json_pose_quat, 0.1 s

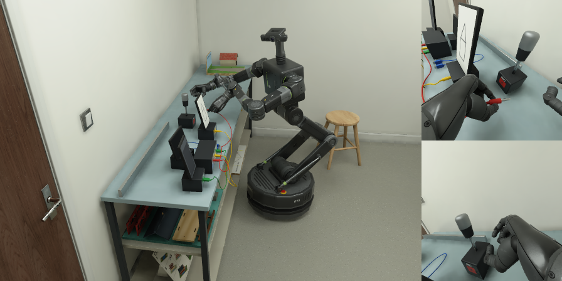R 603 -140 165, 58 64 -50, 81 -51 28, 9, tips 17 30 107, 18 64 108, 7 44 74, -10 40 66, -21 39 59. L 536 -38 99, 40 -53 -75, -74 -67 8, 0, tips 15 -36 124, 16 -57 125, 6 -45 63, -10 -43 56, -22 -42 50. Base. Camera 1204 2104 1078, -26 -84 -47, -95 32 -5
{"right": {"position": [0.603, -0.140, 0.165], "rotation": [0.124, -0.722, -0.477, -0.486], "gripper": 0.009, "thumb": [0.017, 0.030, 0.107], "index": [0.018, 0.064, 0.108], "middle": [0.007, 0.044, 0.074], "ring": [-0.010, 0.040, 0.066], "little": [-0.021, 0.039, 0.059]}, "left": {"position": [0.536, -0.038, 0.099], "rotation": [0.179, 0.859, -0.366, 0.308], "gripper": 0.000, "thumb": [0.015, -0.036, 0.124], "index": [0.016, -0.057, 0.125], "middle": [0.006, -0.045, 0.063], "ring": [-0.010, -0.043, 0.056], "little": [-0.022, -0.042, 0.050]}, "base": [0.000, 0.000, 0.000]}

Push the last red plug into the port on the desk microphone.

{"right": {"position": [0.614, -0.161, 0.140], "rotation": [0.068, -0.683, -0.518, -0.510], "index": [0.017, 0.064, 0.108]}, "left": {"position": [0.553, -0.029, 0.073], "rotation": [0.148, 0.873, -0.314, 0.341], "thumb": [0.020, -0.061, 0.113], "index": [0.021, -0.031, 0.112], "little": [-0.021, -0.041, 0.051]}}
